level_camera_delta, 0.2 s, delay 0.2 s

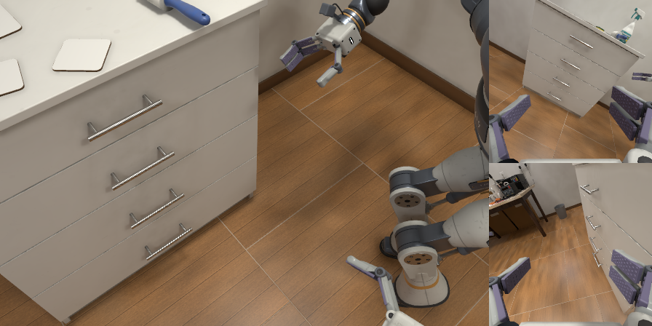R 119 612 711, -70 44 -56, -48 29 83, 120. L 123 628 213, -68 30 67, 53 -42 73, 120. Camera 1355, -1 80 60, 100 1 0

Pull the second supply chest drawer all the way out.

R499545500500500499500 L499542500500500500500
